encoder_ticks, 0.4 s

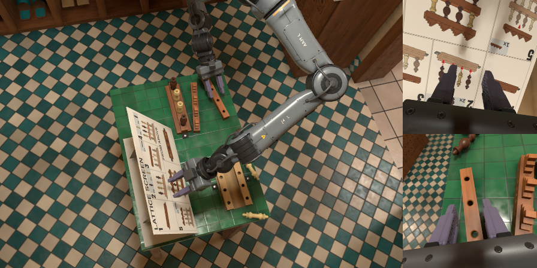R joints -38 -6 -52 88 7 -23 139, 84 238 851, 29 68 -67, 92 -39 0, 42. L joints 5 73 -32 99 -23 -2 62, 511 408 988, 63 -34 -70, 47 88 1, 43. Torso joints 576. Base. Camera 741 594 2156, -34 -20 -92, -66 75 8
1617,1976,1459,3047,2123,1790,3624,42,2109,2876,1681,3172,1786,2020,2758,43,576,0,0,2048

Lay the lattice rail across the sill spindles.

1654,1982,1452,2995,2117,1820,3663,42,2109,2876,1681,3172,1786,2020,2758,43,576,0,0,2048
